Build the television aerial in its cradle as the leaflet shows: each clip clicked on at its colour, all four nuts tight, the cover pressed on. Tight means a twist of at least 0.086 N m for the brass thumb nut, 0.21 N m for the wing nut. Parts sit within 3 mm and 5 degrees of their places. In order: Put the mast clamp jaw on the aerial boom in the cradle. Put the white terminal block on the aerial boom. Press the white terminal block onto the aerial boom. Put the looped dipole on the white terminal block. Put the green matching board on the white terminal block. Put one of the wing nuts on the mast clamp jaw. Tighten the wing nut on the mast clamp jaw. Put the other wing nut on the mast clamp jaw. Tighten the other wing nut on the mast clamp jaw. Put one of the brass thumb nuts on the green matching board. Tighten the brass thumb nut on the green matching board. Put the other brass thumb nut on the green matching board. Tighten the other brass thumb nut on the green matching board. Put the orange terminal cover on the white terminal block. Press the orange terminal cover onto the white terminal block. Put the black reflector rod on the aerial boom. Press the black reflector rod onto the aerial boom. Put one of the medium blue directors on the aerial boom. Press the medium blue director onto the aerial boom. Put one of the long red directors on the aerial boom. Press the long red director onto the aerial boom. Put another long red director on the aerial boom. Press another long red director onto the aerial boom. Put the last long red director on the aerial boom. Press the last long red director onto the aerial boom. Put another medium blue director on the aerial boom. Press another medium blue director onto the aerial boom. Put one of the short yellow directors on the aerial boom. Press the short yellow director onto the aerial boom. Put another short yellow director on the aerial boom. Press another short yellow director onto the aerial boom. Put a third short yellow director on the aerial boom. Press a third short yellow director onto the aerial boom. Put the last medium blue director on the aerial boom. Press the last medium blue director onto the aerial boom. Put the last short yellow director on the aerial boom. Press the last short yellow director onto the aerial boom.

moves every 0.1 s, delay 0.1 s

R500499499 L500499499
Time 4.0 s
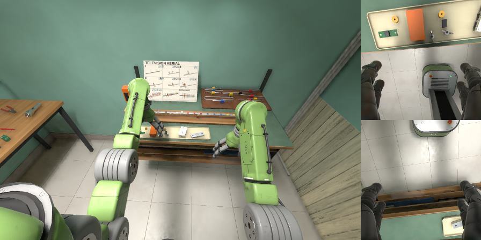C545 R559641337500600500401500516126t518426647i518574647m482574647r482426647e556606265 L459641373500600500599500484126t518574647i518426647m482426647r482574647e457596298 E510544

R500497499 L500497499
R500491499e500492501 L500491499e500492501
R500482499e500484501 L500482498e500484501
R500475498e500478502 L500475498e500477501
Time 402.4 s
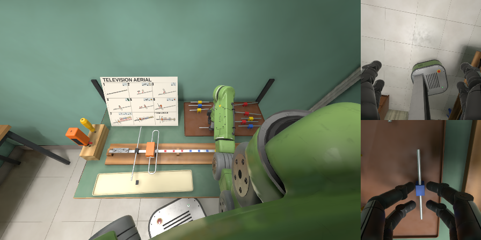C556 R550677362499600500501500400018t518483647i518517647m482516647r482483646e544628287 L383657170500600500484500599126t518574647i518426647m482426647r482574647e441622212 E475555

R500513500
R500508499
hold
R501500499
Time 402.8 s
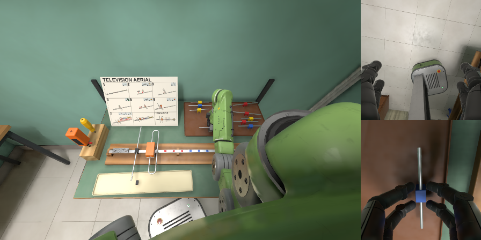C556 R550683363499600500502500400018t518483647i518517647m482516647r482483646e544630286 L383657170500600500484500599126t518574647i518426647m482426647r482574647e441622211 E475555

hold
hold
hold
Rt500505500i500495500m500495500r500505500
hold
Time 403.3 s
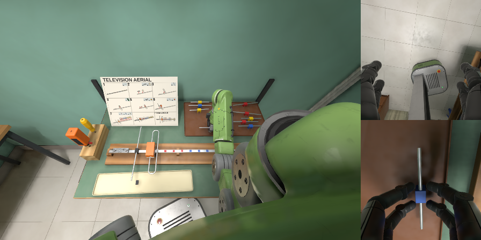C556 R550683362499600500502500400016t518484647i518516647m482516647r482484646e544630286 L383657170500600500484500599126t518574647i518426647m482426647r482574647e441622212 E475555

Rt500505500i500495500m500494500
Rt500502500i500498500m500498500
Rt500504498i500494497m500493497r500506497
Rt500508496i500488495m500488494r500512495
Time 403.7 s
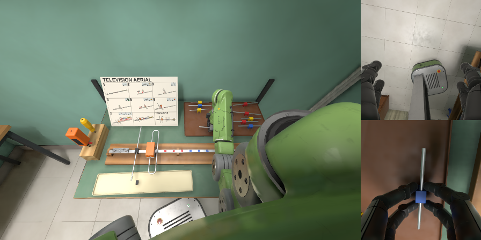C556 R550683362499600500502500400008t518488647i518512646m482512647r482488646e544630286 L383657170500600500484500599126t518574647i518426647m482426647r482574647e441622212 E475555

Rt500511495i500485493m500484492r500515493
hold
hold
Rm500488495
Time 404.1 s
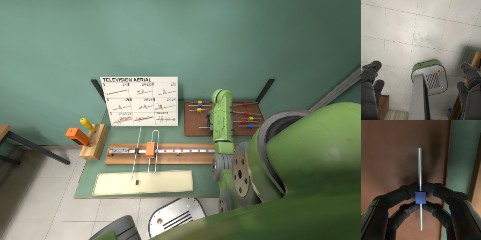C556 R550683362499600500502500400001t519491645i518509645m482508645r482491645e544630286 L383657170500600500484500599126t518574647i518426647m482426647r482574647e441622212 E475555

hold
hold
R499490499500501500500
R495481498500502500500
R483475495500507500500
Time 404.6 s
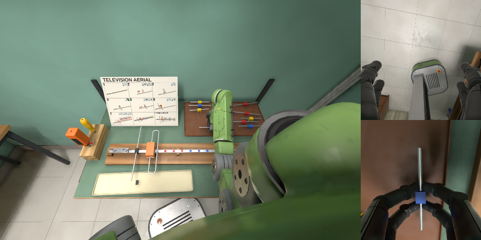C556 R549680362500600500501500400001t519491645i518509645m482508645r482491645e544629286 L383657170500600500484500599126t518574647i518426647m482426647r482574647e441622211 E475555

R470474491500513500500
R457480487500518500500
R449490484499521500500
R445496483499524500500
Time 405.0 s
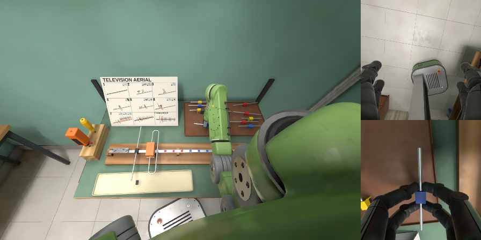C556 R535671358500600501481501402001t519491645i518509645m482508645r482491645e540628283 L383657170500600500484500599126t518574647i518426647m482426647r482574647e441622212 E475555

R446498482500526501500
R448499478500529501500
R453499474499532501500e493504490
R464498470499534501500e497500485
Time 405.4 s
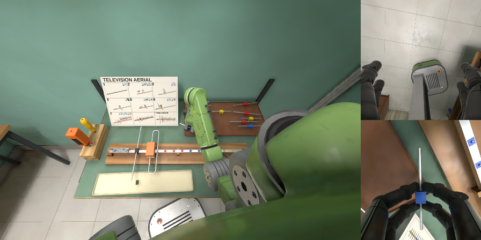C556 R513671350501600501444501417001t519491645i518509645m482508645r482491645e537631279 L383657170500600500484500599126t518574647i518426647m482426647r482574647e441622212 E475555

R477497467500535501500e503497479 Le500501500
R497498464500536501500
R514499462499536502500
R524499463499534501500
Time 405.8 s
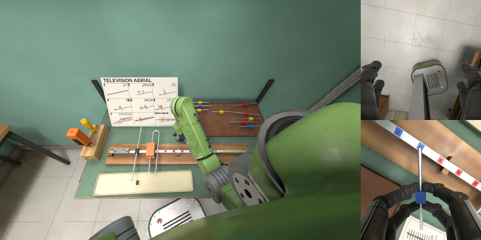C556 R507670336501600501410501456001t519491645i518509645m482508645r482491645e541632268 L383658170500600500484500599126t518574647i518426647m482426647r482574647e441623212 E475555

R526500466499531500500
R521503475499523500500
R514506484499515500500
R507505493499507500500
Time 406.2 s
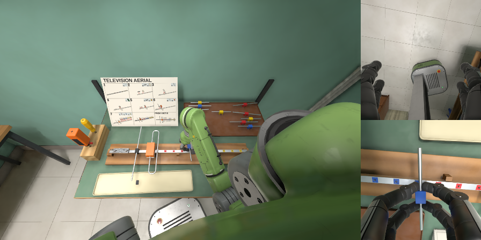C555 R515671324500600501400500493001t519491645i518509645m482508645r482491645e546634257 L383658170500600500484500599126t518574647i518426647m482426647r482574647e441623212 E475555

R503502498
hold
hold
R501501500
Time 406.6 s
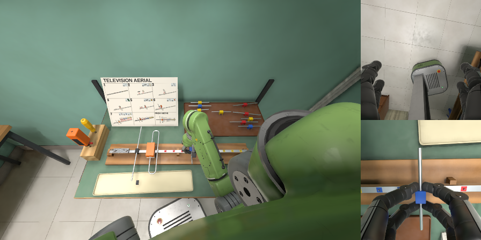C556 R516672322500600500400500497001t519491645i518509645m482508645r482491645e546634256 L383658170500600500484500599126t518574647i518426647m482426647r482574647e441623212 E475555

R501502500
R500504501500501500500
R500505502
R500505501e501499499
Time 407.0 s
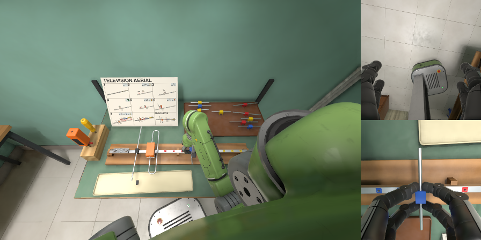C555 R516673323500600500400500498001t519491645i518509645m482508645r482491645e546635256 L383658170500600500484500599126t518574647i518426647m482426647r482574647e441623212 E475555

R501504500e501498498
R501503500e501500499
R501503500e500502499
R500502500
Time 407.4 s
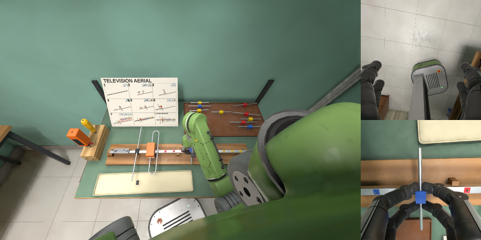C556 R516675323500600500400500498001t519491645i518509645m482508645r482491645e546635256 L383658170500600500484500599126t518574647i518426647m482426647r482574647e441624212 E475555

R500503500
R500504500
R501505500
R501505500
